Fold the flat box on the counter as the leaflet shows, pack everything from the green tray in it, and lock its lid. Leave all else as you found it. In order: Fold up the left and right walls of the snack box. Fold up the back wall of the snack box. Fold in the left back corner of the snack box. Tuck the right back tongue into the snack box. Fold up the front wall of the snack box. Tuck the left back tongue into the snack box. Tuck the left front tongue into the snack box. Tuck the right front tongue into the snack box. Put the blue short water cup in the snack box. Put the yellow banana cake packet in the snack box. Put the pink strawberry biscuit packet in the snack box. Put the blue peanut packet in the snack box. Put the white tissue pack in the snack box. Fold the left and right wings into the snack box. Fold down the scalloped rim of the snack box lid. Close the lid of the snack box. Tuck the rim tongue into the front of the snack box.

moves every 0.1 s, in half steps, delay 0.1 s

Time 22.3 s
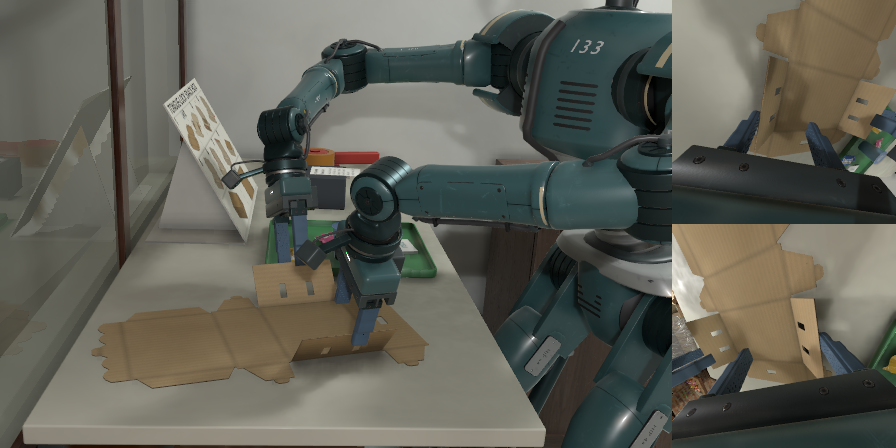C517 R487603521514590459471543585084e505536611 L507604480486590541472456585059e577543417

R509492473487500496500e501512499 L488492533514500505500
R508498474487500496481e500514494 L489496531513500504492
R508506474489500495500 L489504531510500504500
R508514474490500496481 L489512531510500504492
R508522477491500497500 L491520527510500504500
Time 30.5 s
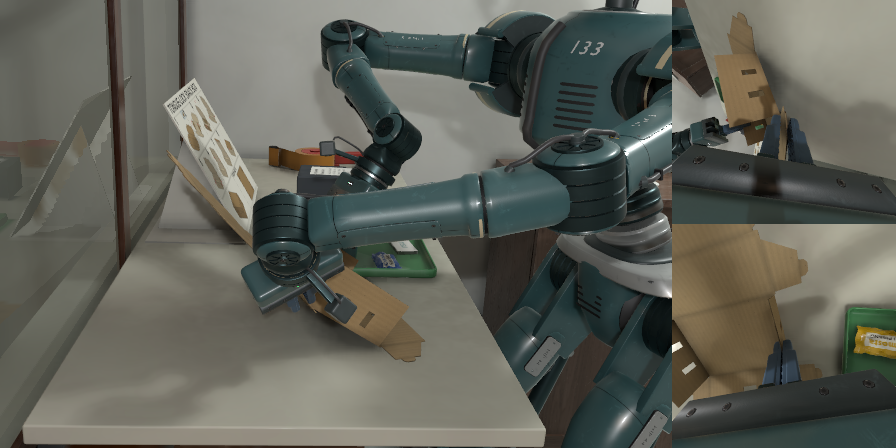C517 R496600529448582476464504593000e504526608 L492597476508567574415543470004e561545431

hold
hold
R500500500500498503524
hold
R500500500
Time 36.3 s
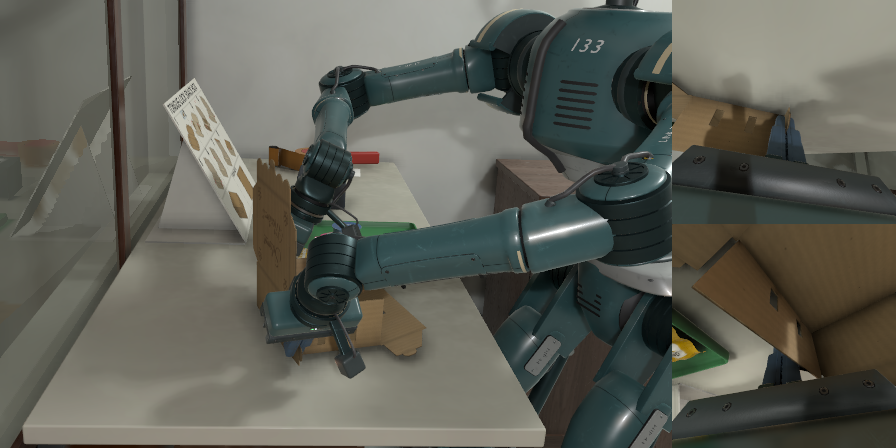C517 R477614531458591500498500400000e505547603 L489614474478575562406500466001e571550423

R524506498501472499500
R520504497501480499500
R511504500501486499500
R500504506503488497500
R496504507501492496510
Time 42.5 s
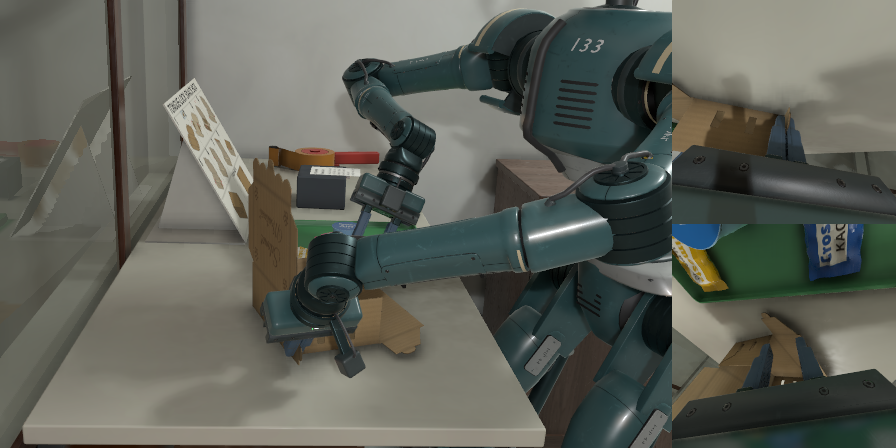C517 R516607536461584463587547514033e513547625 L489614475478575562406500466001e571550423

R523506453519468526500
R507502484
hold
R499500501500500500500
hold
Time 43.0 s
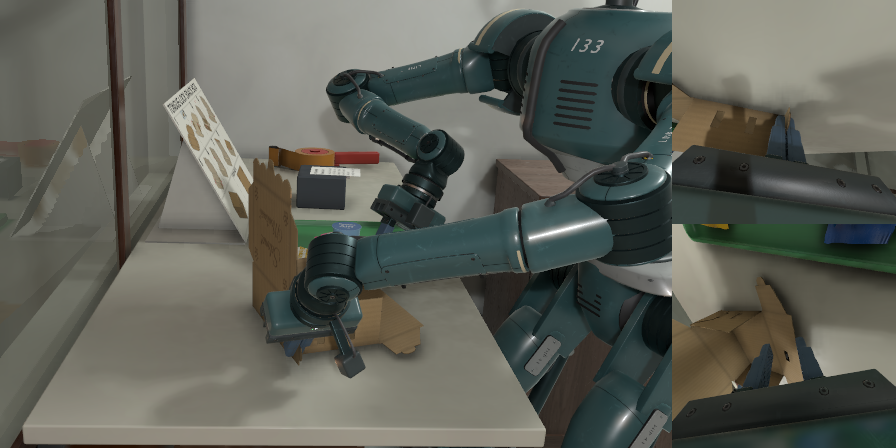C517 R519608530456582465578555530033e509549614 L489614475478575562406500467001e571550423

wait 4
R494522492
R490540485
R494536486
R494522492499502499500
R490506493501502496500
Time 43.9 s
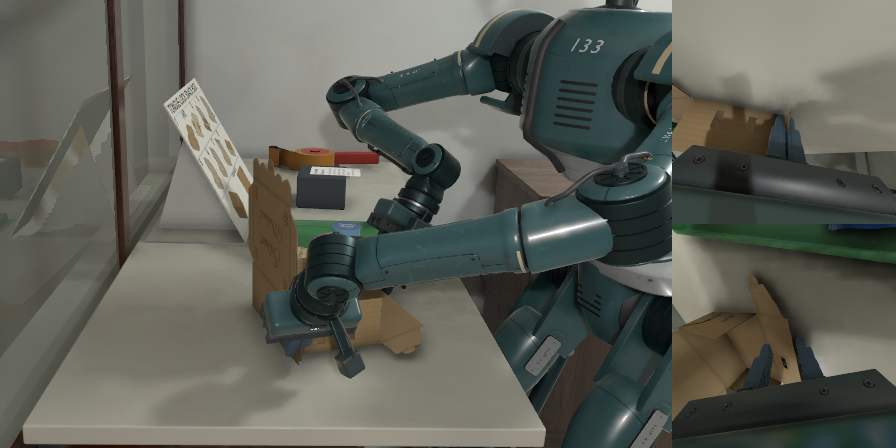C517 R518614527456583465578555530033e509553612 L489614475478575562406500467001e571550423

R483492492503500491500
R481482490502496483500
R479478491504496473495
R477478489504498467500
R476480488505498466490e490458502
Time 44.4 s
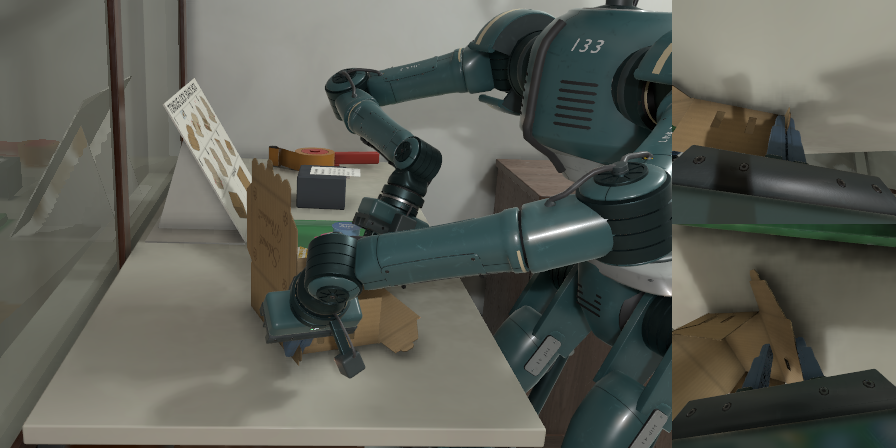C517 R513611525471590467586540533029e507545613 L489614475477575562406500466001e571550423

R474482486505498466500
R474486486504498467492
R474492486504498467500
R476496488504498467493
R486498492501500476500
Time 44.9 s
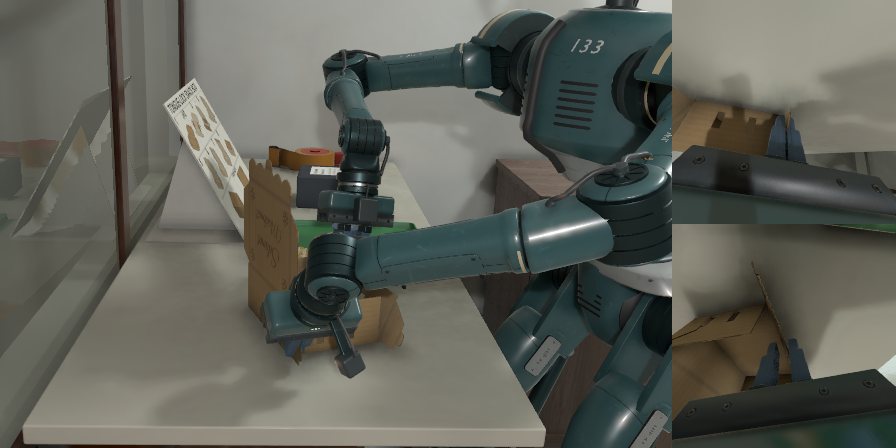C517 R507608522501596470593510535011e506540611 L489614475478575562406500466001e571550423

R496500496500500486493 L499502499496500499510
R501500499501500493500
R503502503 L500502497496500499521
R503502503
hold
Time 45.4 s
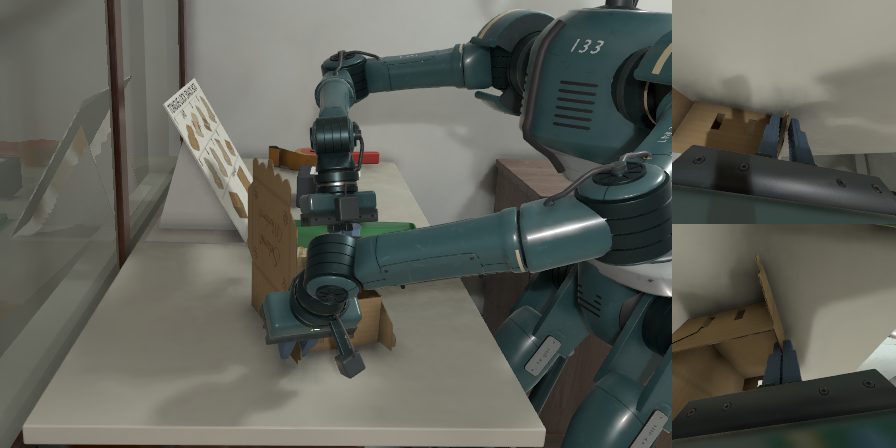C517 R506608521510595471594501535000e505540610 L489614475478576561406500467022e571550423

hold
hold
hold
L500496497
L505478483
L513460463497500497500
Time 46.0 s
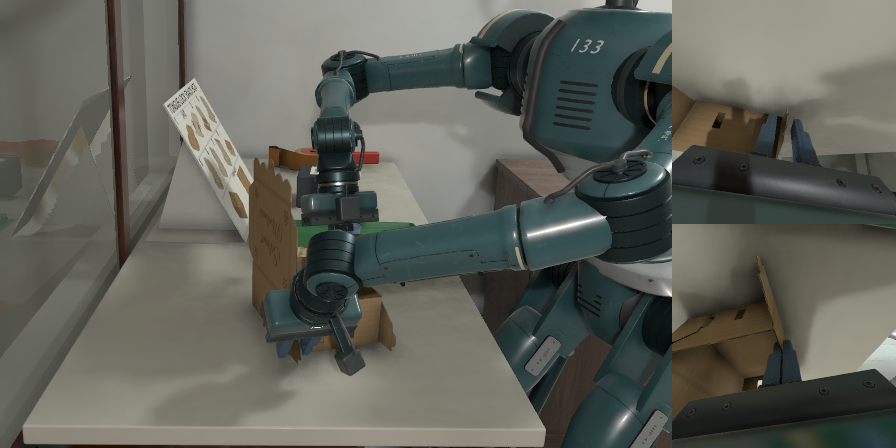C517 R506608521510595471594501535000e505540610 L489612473478576561406500467022e571548422

L521458440473498488500
L525468430453496480500
L516480452464498485500
hold
hold
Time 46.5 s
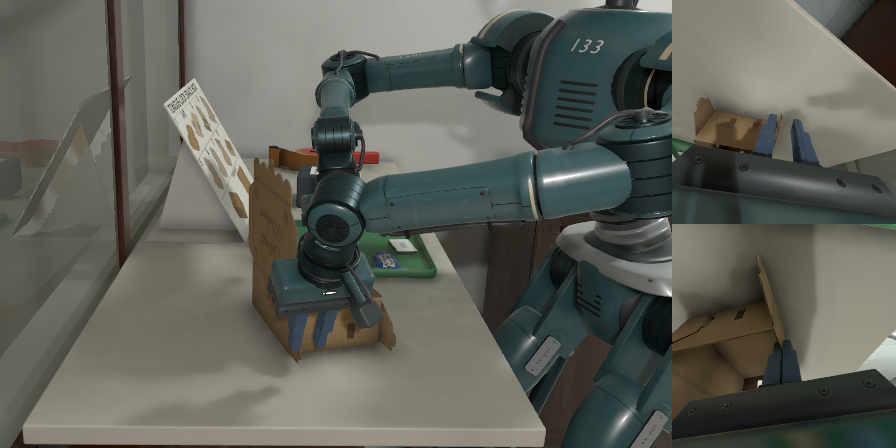C517 R506608522510595471594501535000e505540610 L494605460486591540406501465022e572537419

hold
L500500500
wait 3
L500498500
hold
L500500500
hold
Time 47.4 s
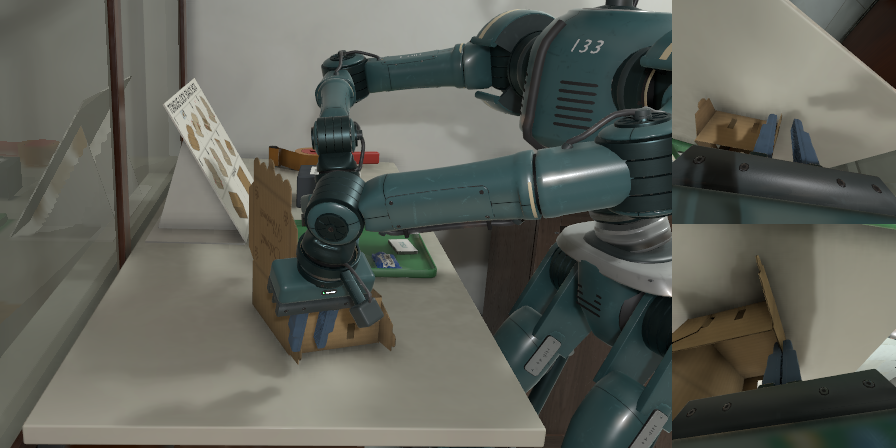C517 R506608522510595471594501535000e505540610 L494605460486591540406501465022e572537419

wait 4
L496526516499498501497
L494550530
L495548528
L498530517500500500481
L497514509
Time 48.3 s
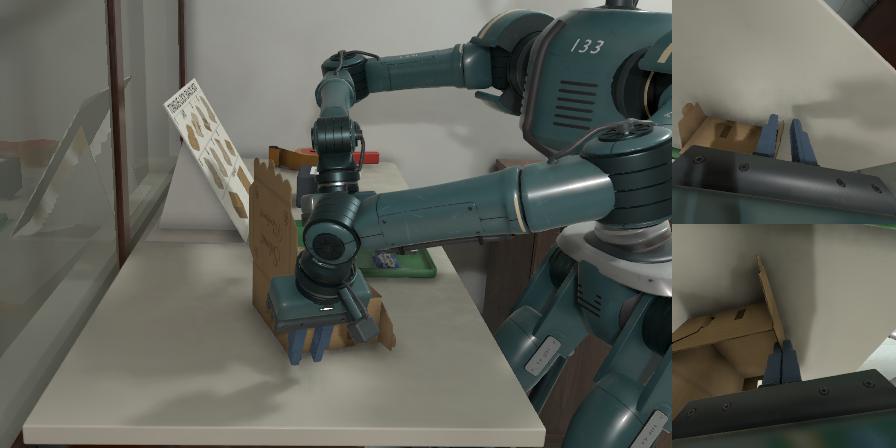C517 R506608522510595471594501535000e505540610 L493613465485591540407500464014e569541422

hold
hold
L501498501500494500500e500488497
L503500503499468501500e508476489
L506500503499440501500
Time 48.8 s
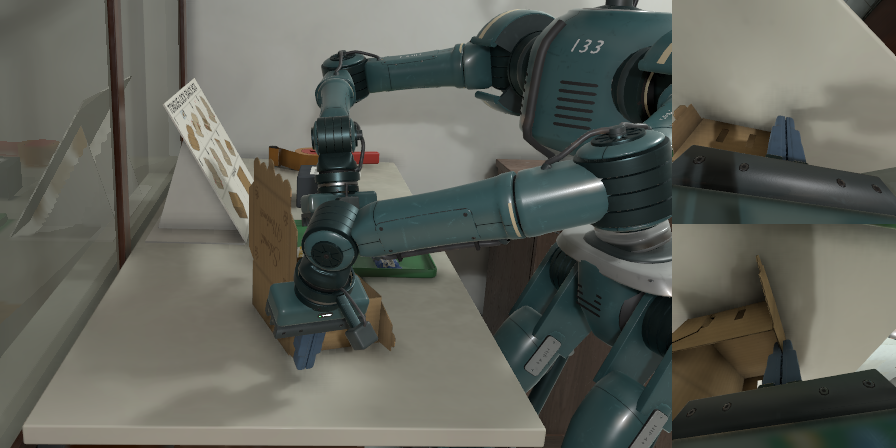C517 R506608522510595471594501535000e506540610 L493614466483591539409500460000e570539421

L510500504500428500500
L507500504500428500500
L504500507500430500500
L504500507499430499500e499504501
L504502510499426499500e503540503
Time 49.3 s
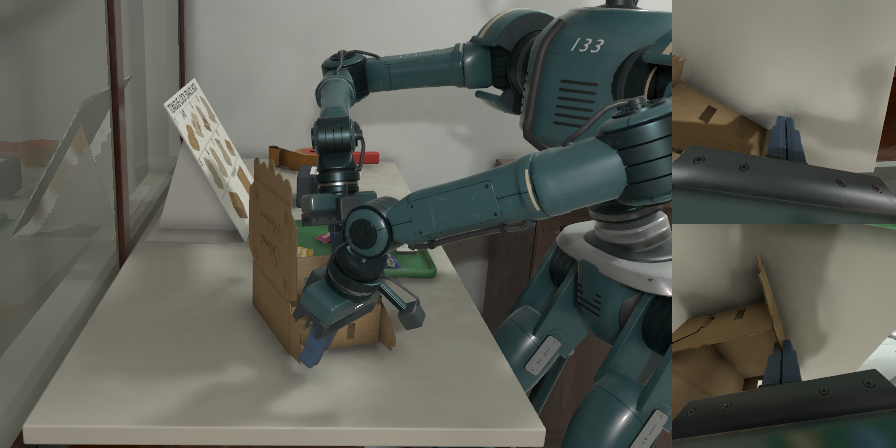C517 R506608521510595471594501535000e506540610 L495614468463591520452500412000e572534418

L503502508500418500500e497560511
L500502508500408500500e484554523
L499500510499402499500
L497500511499398499500e443518554
L496500510499396501500e439510561
